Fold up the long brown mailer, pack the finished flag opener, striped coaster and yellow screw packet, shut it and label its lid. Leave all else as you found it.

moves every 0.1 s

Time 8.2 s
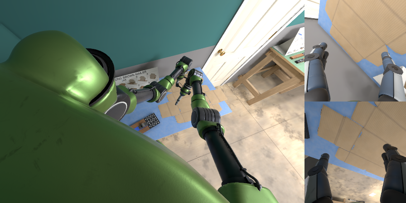C564 R566691351500600499565500576126t500425646i512574647m488574647e564614282 L572692402531588536443548433126t500575645i512426647m488426647e509627327

R500499497 L500499498
hold
hold
R500498498
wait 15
R500502497e501500502 L500501498
R500508497e501506502 L500508498e502507502
R500516497e501514502 L500516498e502515502
R500520498e501518502 L500520499e502519502
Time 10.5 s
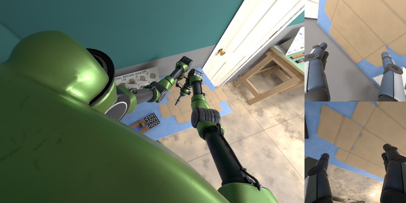C564 R566692351500600499565500576126t500425646i512574647m488574647e564614282 L572692402531588537443548433126t500575645i512426647m488426647e509627327

R500517498e501516503 L500517499e502517502
hold
R500503498
hold
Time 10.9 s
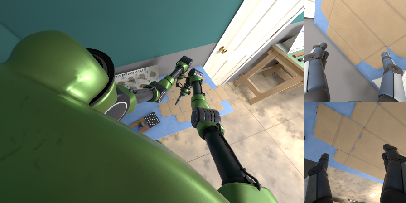C564 R565691351500600499565500576126t500425646i512574647m488574647e563614281 L572691402531588536443548433126t500575645i512426647m488426647e509627327

hold
hold
hold
hold
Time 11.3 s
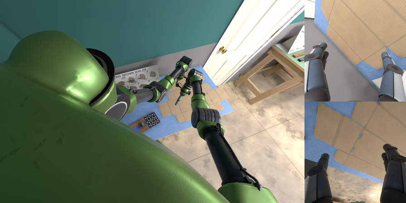C564 R566691351500600499565500576126t500425646i512574647m488574647e564614282 L572691402531588536443548433126t500575645i512426647m488426647e509627327

B500498502
B501492507
B502485513
B504478519
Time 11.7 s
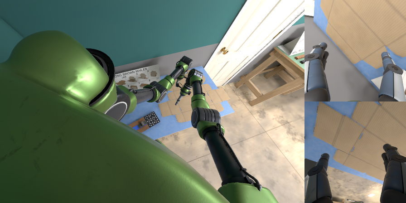C564 R566691351500600499565500576126t500425646i512574647m488574647e564614281 L573691401531588536443548433126t500575645i512426647m488426647e510627326

B505471525
B506464531
B507459536
B508454541
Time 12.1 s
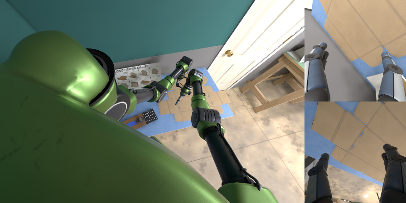C564 R566691351500600500565500576126t500425646i512574647m488574647e563614282 L573691402531588537443548433126t500575645i512426647m488426647e509627328

B509448546
B510443551
B512439554
B513435557
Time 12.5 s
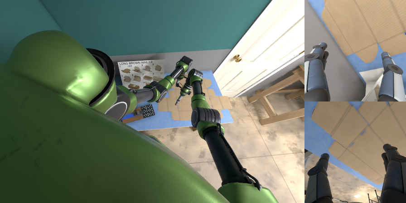C564 R566691351500600499565500576126t500425646i512574647m488574647e563614282 L573691402531588536443548433126t500575645i512426647m488426647e509627328

B513432560
B514429563
B514427565
B515426566
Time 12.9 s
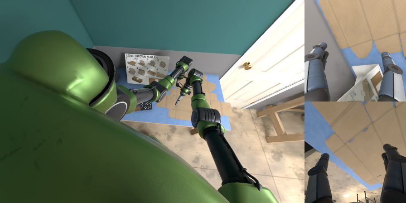C564 R566691352500600500565500576126t500425646i512574647m488574647e562614283 L572691402531588536443548433126t500575645i512426647m488426647e509627329

B515426566
B515425566
L500500499 B514426566
B514427565
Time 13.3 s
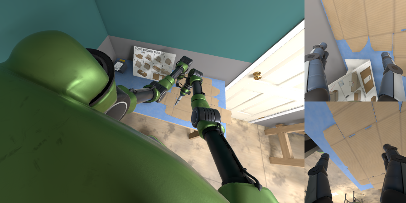C564 R566691352500600500565500576126t500425646i512574647m488574647e562613283 L572691402531588537443548433126t500575645i512426647m488426647e508627329

B514429563
B514431561
B513434558
B512438555
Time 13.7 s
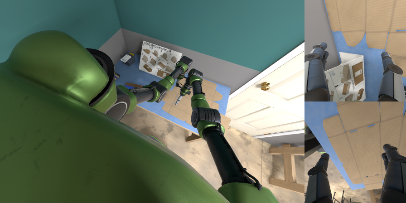C564 R566691352500600500565500576126t500425646i512574647m488574647e562614283 L572691402531588537443548433126t500575645i512426647m488426647e508627329

B511442551
B510447547
B508452542
B507458538
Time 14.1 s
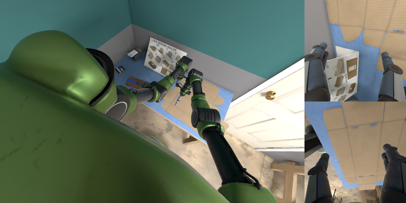C564 R565691352500600500565500576126t500425646i512574647m488574647e562614283 L572691402531588537443548433126t500575645i512426647m488426647e508627328

B506464532
B505470527
B503477520
B502484515
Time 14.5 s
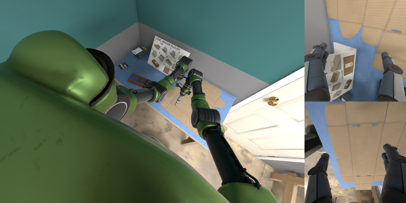C564 R565691352500600500565500576126t500425646i512574647m488574647e562614282 L572691402531588537443548433126t500575645i512426647m488426647e508627328

B502491508
hold
hold
hold
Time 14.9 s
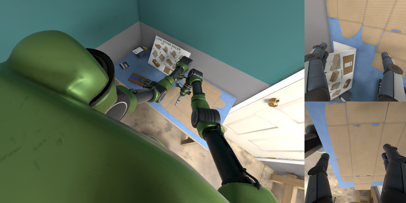C564 R566691351500600499565500576126t500425646i512574647m488574647e563614282 L572692402531588536443548433126t500575645i512426647m488426647e509627327

hold
hold
hold
R512504495502506501500t500503500i500499500m500499500 L499502498498496497500t500497500i500501500m500501500
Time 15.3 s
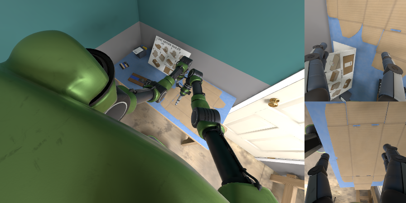C564 R566691351500600500565500576126t500425646i512574647m488574647e564614282 L572691402531588536443548433126t500575645i512426647m488426647e509627327

R526510492503513502500t500506502i500496501m500496501 L496506499495491494500t500494503i500505502m500505502
R546519487505523503500t500503500i500497500m500497500 L493512499492484489500t500497500i500503500m500503500
R562524482507529503500t500507500i500492500m500492500 L491516499489479485500t500492500i500508500m500508500
R573526477508533503500t500503500i500499500m500499500 L489519499487476482500t500496500i500501500m500501500
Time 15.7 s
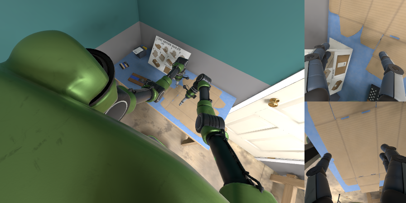C564 R580697348498600505581499559117t500432646i512567647m488567647e570620276 L570696402535587534462547420117t500567647i512433647m488433647e506628327

R578524473509534503500t500510502i500493502m500493502 L488520499486474481500t500491502i500507502m500507502
R579522470509534504500t500504499i500495499m500495499 L487520499486474481500t500497499i500505499m500505499
R578520469509533504500t500508499i500491499m500491499 L486520499486474481500t500493498i500509499m500509499
R578519467509533503500t500507498i500492498m500492498 L486520499486474480500t500494498i500507498m500507498
